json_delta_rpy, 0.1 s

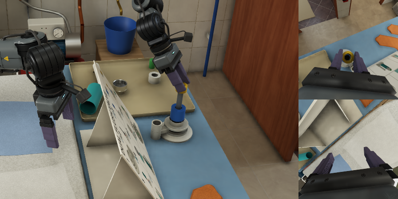R 463 -62 240, 6 13 -99, 37 -92 -10, 94. L 548 388 190, 56 15 -81, 27 -96 0, 35. Base. Camera 1155 -758 1030, -44 69 -58, 81 58 8

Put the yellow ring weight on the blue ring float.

{"left": {"position": {"x": 0.0, "y": 0.0, "z": -2.4}, "grip": 0.00}}
